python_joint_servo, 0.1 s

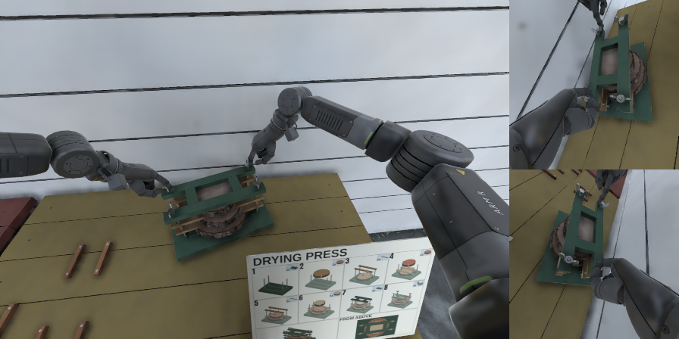R joints 80 21 -81 67 95 -73 -42, 541 -66 210, -2 -23 -97, 9 97 -23, 0, tips 32 78 94, 28 106 122, 6 40 64, -10 37 59, -22 37 55. L joints -46 125 24 115 95 -31 12, 406 285 212, -17 13 -98, -80 56 21, 0, tips 33 -78 94, 30 -113 120, 5 -40 64, -10 -37 59, -22 -37 55. Torso joints 391. Base. Camera 73 -2 683, 68 -3 -73, -4 -100 0
right.servo_j([1.400, 0.373, -1.414, 1.167, 1.658, -1.274, -0.740])
right.gripper.move(0.000)
right.move_thumb(0.032, 0.078, 0.094)
right.move_index(0.028, 0.106, 0.122)
right.move_middle(0.006, 0.040, 0.064)
right.move_ring(-0.010, 0.037, 0.059)
right.move_little(-0.022, 0.037, 0.055)
left.servo_j([-0.811, 2.179, 0.414, 2.013, 1.662, -0.548, 0.213])
left.gripper.move(0.000)
left.move_thumb(0.033, -0.078, 0.094)
left.move_index(0.030, -0.113, 0.120)
left.move_middle(0.005, -0.040, 0.064)
left.move_ring(-0.010, -0.037, 0.059)
left.move_little(-0.022, -0.037, 0.055)
torso.move(0.391)
base.move(0.000, 0.000, 0.000)

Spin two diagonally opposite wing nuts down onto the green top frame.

right.servo_j([1.402, 0.337, -1.414, 1.146, 1.653, -1.273, -0.729])
right.move_index(0.029, 0.107, 0.122)
right.move_ring(-0.010, 0.038, 0.059)
right.move_little(-0.022, 0.038, 0.055)
left.servo_j([-0.796, 2.136, 0.403, 2.002, 1.689, -0.571, 0.144])
left.move_thumb(0.033, -0.078, 0.095)
left.move_index(0.030, -0.108, 0.122)
left.move_ring(-0.010, -0.038, 0.059)
base.move(0.000, 0.000, 0.001)
